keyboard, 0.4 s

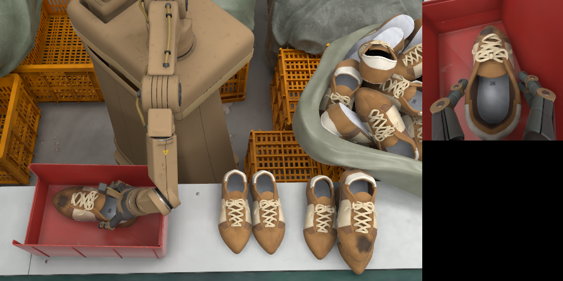R -243 1028 322, -66 73 15, 23 0 97, 80, tips 0 -48 122, 10 47 124, -10 47 124. Camera 1879, 0 90 44, 100 0 0

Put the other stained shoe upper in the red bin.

> d11 r69 s7 k1 q1 z21 thumb 0 -10 0 index 0 12 -1 middle 0 11 -1
